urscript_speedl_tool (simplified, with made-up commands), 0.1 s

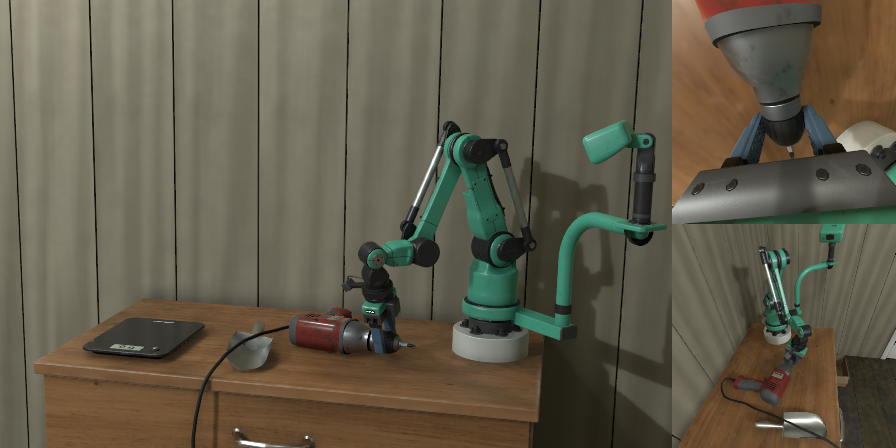R 100 530 1739, 17 95 28, 43 -33 84, 40. Camera 570, 0 18 98, 100 -2 0

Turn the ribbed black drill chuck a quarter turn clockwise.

speedl(in_tool([0.003, 0.002, -0.001, -0.16, 0.03, 0.01]), a=5)
rq_move(154)
